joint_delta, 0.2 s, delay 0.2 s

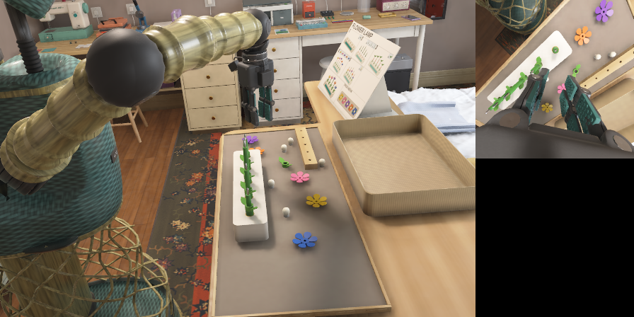R joints 129 33 69 111 121 81 -54, 630 -43 206, 0 0 -100, 84 55 0, 32. Torso joints 507. Base. Camera 615 -1110 673, -4 87 -49, 100 0 -9

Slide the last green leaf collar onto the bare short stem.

R446434482423468464498502 B500500500
